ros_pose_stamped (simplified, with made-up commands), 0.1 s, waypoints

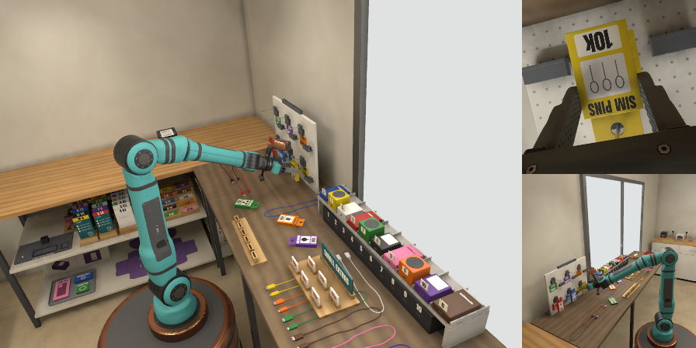R 740 187 903, 91 -3 -41, 3 100 0, 55. Camera 97 -1264 1759, 28 83 -48, 92 -37 -11
pose: {position: {x: 0.7403, y: 0.1870, z: 0.9029}, orientation: {x: 0.013, y: 0.840, z: -0.007, w: 0.542}}
gripper: {position: 0.0547}

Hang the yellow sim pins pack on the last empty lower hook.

pose: {position: {x: 0.7401, y: 0.1869, z: 0.9027}, orientation: {x: 0.011, y: 0.840, z: -0.010, w: 0.543}}
gripper: {position: 0.0658}
